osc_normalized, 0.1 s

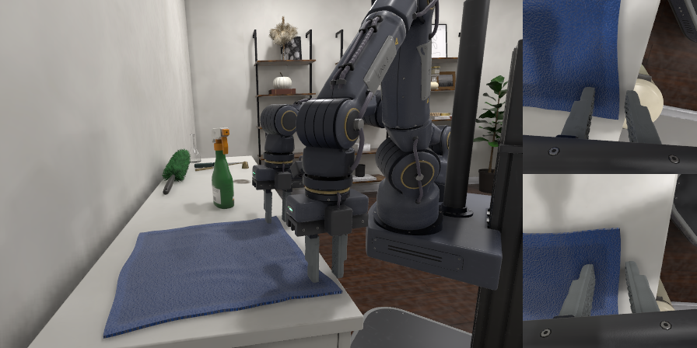R 292 394 822, 4 4 -100, -62 -78 -5, 30. L 96 550 824, 1 0 -100, -62 -79 0, 30. Camera -80 934 1072, 59 -77 -22, -80 -60 -4

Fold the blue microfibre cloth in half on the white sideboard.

[0.001, 0.000, -0.007, 0.000, 0.000, 0.000, 0.45, 0.000, -0.001, -0.007, 0.000, 0.000, 0.000, 0.45]
